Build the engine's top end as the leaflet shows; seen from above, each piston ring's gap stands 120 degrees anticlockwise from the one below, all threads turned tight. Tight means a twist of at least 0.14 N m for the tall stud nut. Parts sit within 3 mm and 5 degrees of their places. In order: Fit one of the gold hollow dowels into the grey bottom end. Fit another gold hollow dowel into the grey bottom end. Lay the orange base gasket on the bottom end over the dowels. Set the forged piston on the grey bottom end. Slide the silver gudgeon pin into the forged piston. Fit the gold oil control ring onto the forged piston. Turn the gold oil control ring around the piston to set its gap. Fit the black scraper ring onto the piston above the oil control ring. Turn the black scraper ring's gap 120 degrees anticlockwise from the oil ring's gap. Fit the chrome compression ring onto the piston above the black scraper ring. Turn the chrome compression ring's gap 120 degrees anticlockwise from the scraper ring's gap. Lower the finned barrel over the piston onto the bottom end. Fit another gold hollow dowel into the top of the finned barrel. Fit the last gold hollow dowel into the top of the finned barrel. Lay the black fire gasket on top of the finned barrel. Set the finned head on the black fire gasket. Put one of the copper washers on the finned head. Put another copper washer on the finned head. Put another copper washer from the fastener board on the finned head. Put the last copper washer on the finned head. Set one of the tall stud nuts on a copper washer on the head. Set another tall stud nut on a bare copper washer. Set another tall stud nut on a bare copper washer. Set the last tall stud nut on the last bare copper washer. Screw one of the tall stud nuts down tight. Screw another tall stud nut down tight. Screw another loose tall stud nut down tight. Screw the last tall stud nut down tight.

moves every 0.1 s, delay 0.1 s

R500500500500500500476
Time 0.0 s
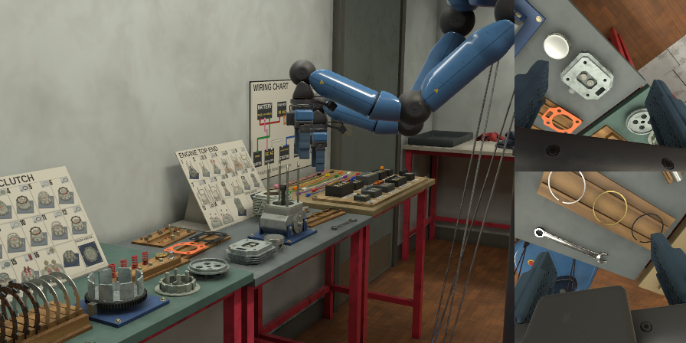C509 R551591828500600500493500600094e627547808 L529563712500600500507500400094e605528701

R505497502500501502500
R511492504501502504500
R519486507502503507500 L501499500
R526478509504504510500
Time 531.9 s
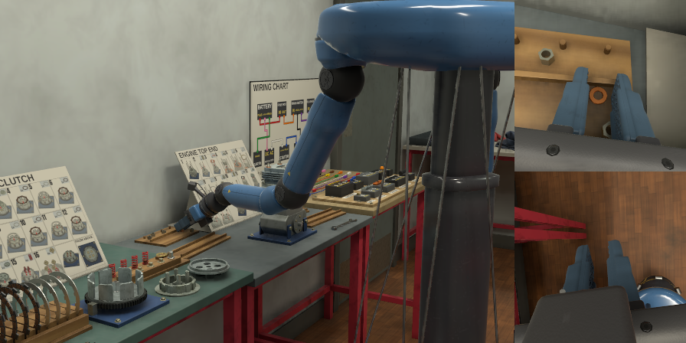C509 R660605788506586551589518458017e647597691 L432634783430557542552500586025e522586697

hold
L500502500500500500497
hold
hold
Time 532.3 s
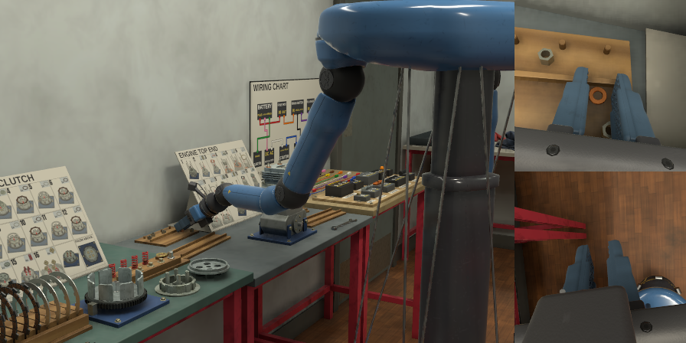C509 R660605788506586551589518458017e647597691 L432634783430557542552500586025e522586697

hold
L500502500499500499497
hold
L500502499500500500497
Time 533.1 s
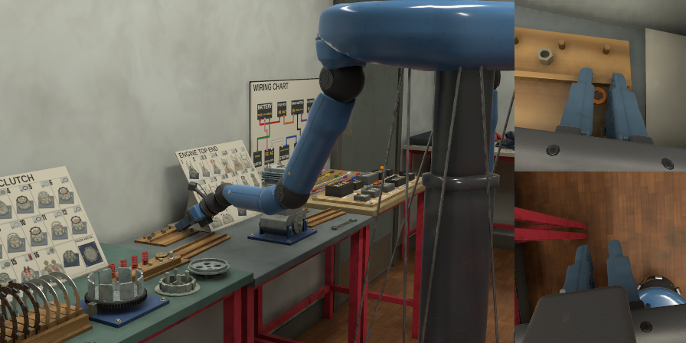C509 R660605788506586551589518458017e647597691 L432634783430557543552500586017e522586697

hold
L500491499499500500491
L501479499499500500491
L505465500499501500492
L511456500499502501500
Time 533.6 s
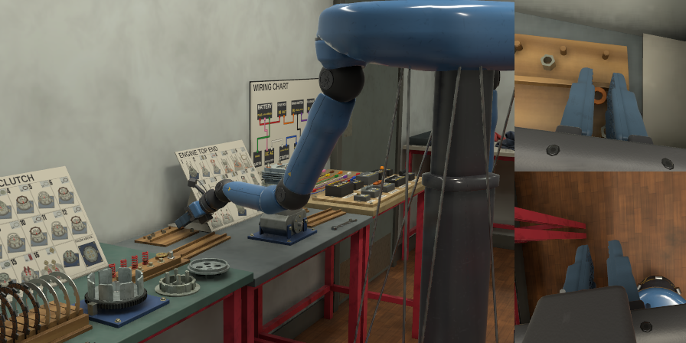C509 R660605788506586551589518458017e647597691 L432629783430557542552500586017e522586696

L517450500499502502500
L521448499499503502500
L525449499498503502500
L528451499498502502500
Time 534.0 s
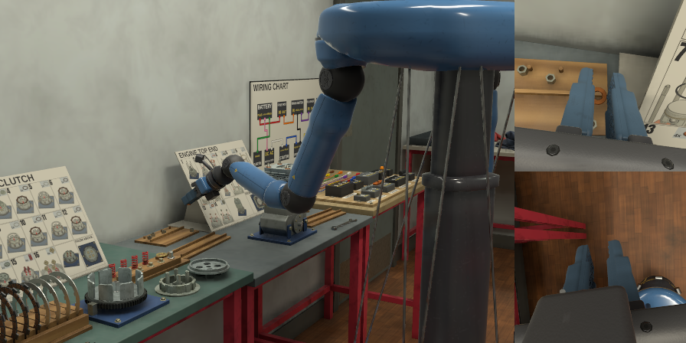C509 R660605788506586551589518458017e647597691 L439608783430557544555503583017e526588694

L532455498499502502500
L536457498499503502500
L540459498
L542463497499502501500
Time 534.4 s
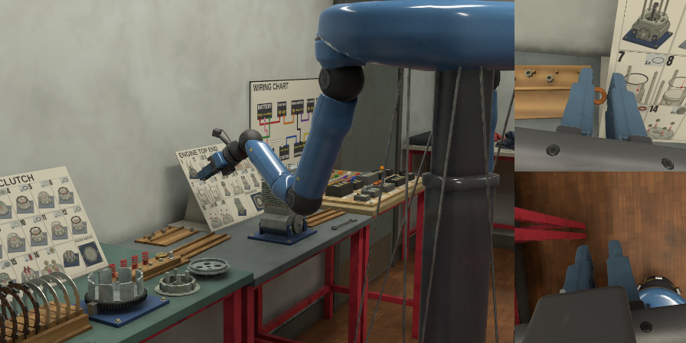C509 R660605788506586551589518458017e647597691 L453587782430555546558506581017e531590694

L545467497500503501500
L548470497500502501500
L550474497500502501500
L551477497500502501500
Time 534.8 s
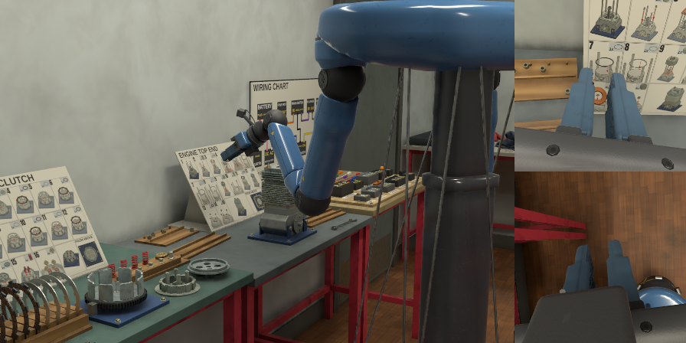C509 R660605788506586551589518458017e647597691 L473572781431555548561508579017e537590695

L553481497
L555485497500501500500
L556490498501502499500
L556495498501502498500
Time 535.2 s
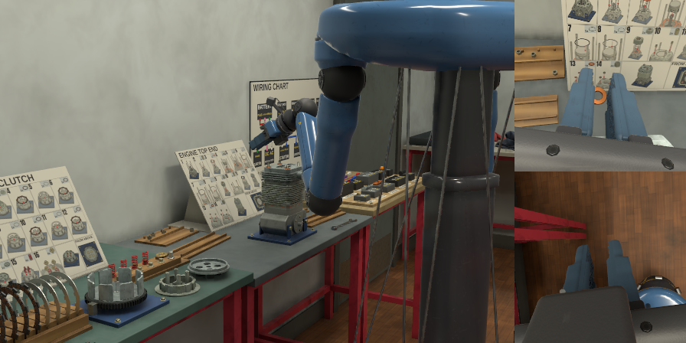C509 R660605788506586551589518458017e647597691 L497564780432554550563508577017e545591697

L554500498501502498500
L550506500501503497500
L541513502501503496500
L530518503501502495500
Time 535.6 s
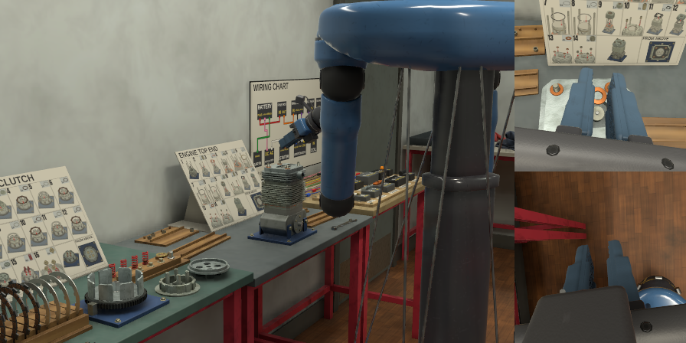C509 R660605788506586551589518458017e647597691 L518563779435554553566505575017e553591695

L517520503501502496500
L506518502
L501511500500500499500
hold
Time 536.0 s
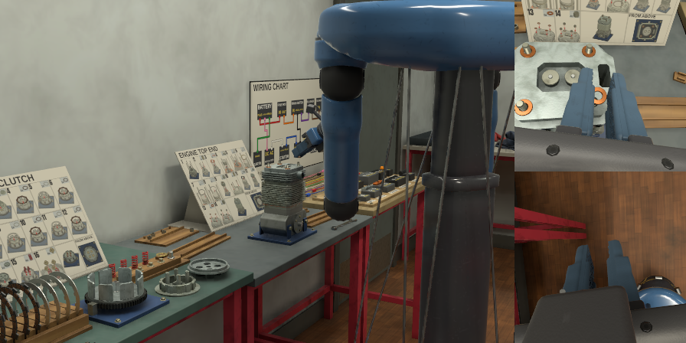C509 R660605788506586551589518458017e647597691 L529572780440557556568500573017e555593690

hold
hold
L499502500
L498504499
L499507499
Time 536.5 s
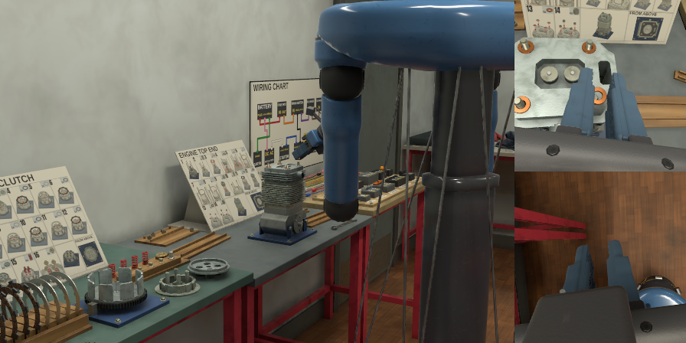C509 R660605788506586551589518458017e647597691 L529573780440558556568500573017e555593690

L500508499
L500505500
hold
hold
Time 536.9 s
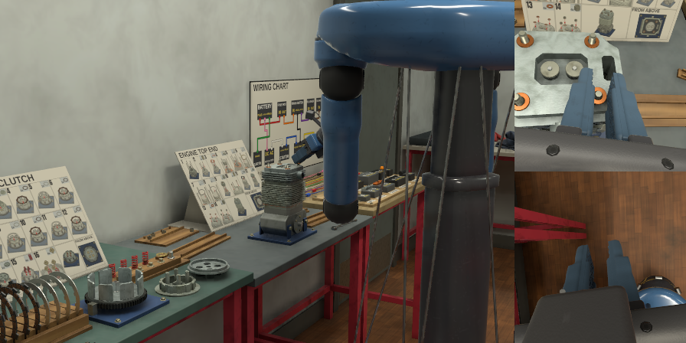C509 R660605788506586551589518458017e647597691 L529576780440558556568500573017e554594688

L500501500
L500502500
L500503500
L500503499
L500502499
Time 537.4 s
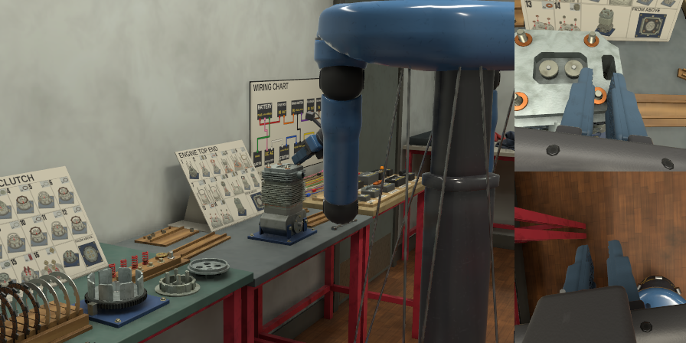C509 R660605788506586551589518458017e647597691 L529576780440558556568500573017e554594687

hold
hold
L500500500500500500510
L500500500500500500508
hold
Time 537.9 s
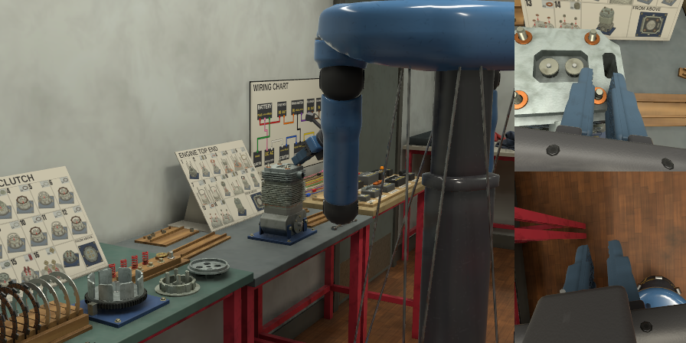C509 R660605788506586551589518458017e647597691 L529577780440558556568500573018e554594687

hold
hold
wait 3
L499490500500500500497
L496480500
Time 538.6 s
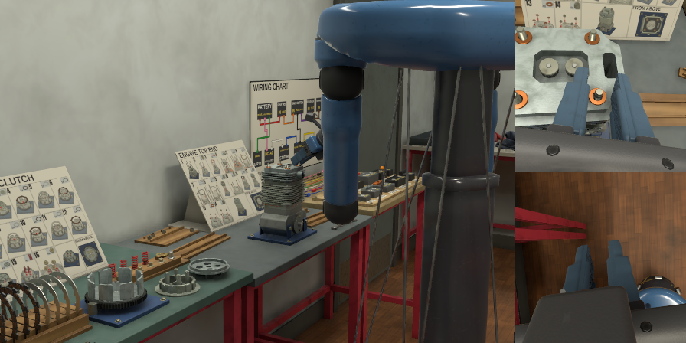C509 R660605788506586551589518458017e647597691 L529577780440558556568500573025e554594687

L484474498498499501500
L470473495496498502500
L458481492496498501500
L452492489496498501500
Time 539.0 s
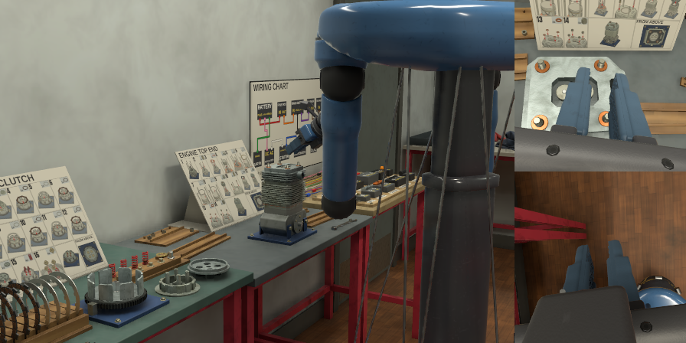C509 R660605788506586551589518458017e647597691 L522567779439559553567503574022e553592694

L451504486496498500500
L453512486497497499500
L454519487498497499500
L456523489499497499500
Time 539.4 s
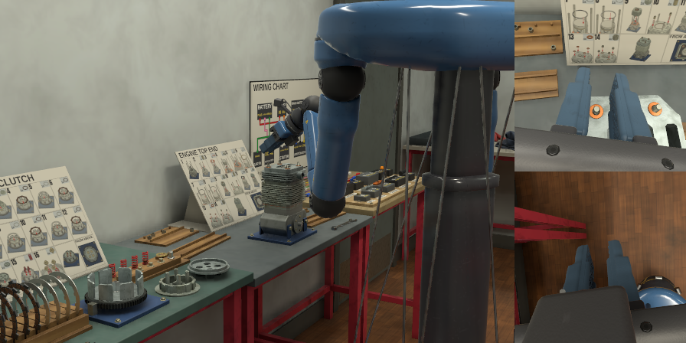C509 R660605788506586551589518458017e647597691 L500568773437562548565507576022e545592694

L458527490499497498500
L460530491499497498500
L461532493499497498500
L462534495499498498500
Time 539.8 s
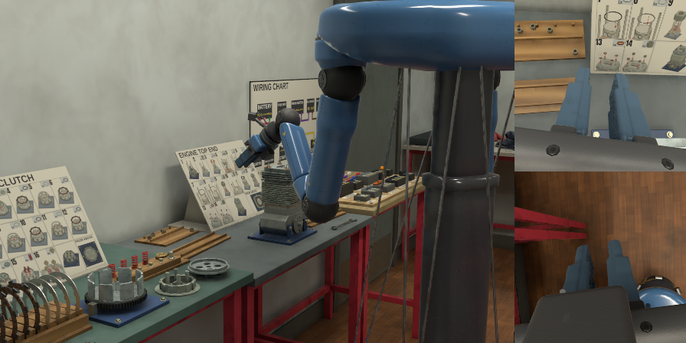C509 R660605788506586551589518458017e647597691 L481580769437565544562507579022e540594687

L464536497500498498500
L466537500500497498500
L467538503500497498500
L469539507500497497500
